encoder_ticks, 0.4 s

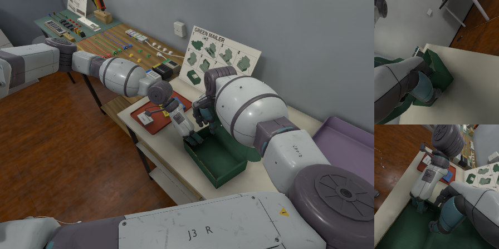R joints 102 28 -96 99 84 -60 -17, 642 49 128, 1 -29 -96, 5 96 -28, 52, tips 22 22 153, 30 94 155, 6 94 154. L joints 74 54 -81 111 84 -31 -62, 603 87 34, 39 -17 -91, 16 98 -11, 3, tips 23 -47 152, 29 -71 152, 5 -70 153. Torso joints 487. Base. Camera 295 -381 778, 33 57 -75, 81 -58 -7
3210,2365,950,3173,3003,1362,1859,52,22,22,153,30,94,155,6,94,154,2887,2667,1124,3310,3000,1697,1337,3,23,-47,152,29,-71,152,5,-70,153,487,0,0,2048

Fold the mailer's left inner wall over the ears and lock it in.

3198,2359,944,3165,2989,1377,1859,52,21,22,153,30,94,155,6,94,155,2885,2667,1124,3308,3003,1699,1333,1,22,-75,140,29,-57,147,6,-59,148,487,0,0,2048
